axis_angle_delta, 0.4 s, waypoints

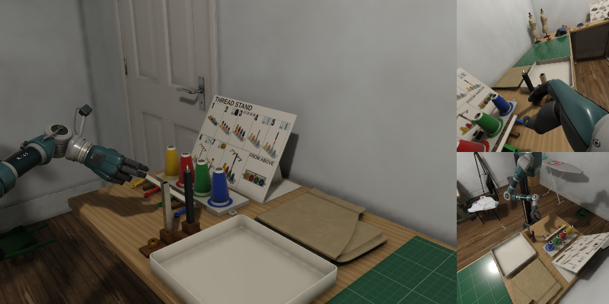R 332 -432 958, 75 -33 -57, -40 -92 0, 31, tips 15 24 124, 23 70 125, 7 70 126, -10 40 66, -21 39 60. Base. Camera -473 -1095 1384, 84 41 -35, 43 -90 -2

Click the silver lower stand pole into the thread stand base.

position: -9.3 -10.4 1.8; rotation: -0.45 -0.27 -0.85 1.4; gripper: 3.2; thumb: 0.0 -0.1 0.0; index: 0.0 0.0 0.0; middle: 0.0 0.0 0.0; ring: 0.0 0.0 0.0; little: 0.0 0.0 0.0
base: 0.0 0.0 0.0
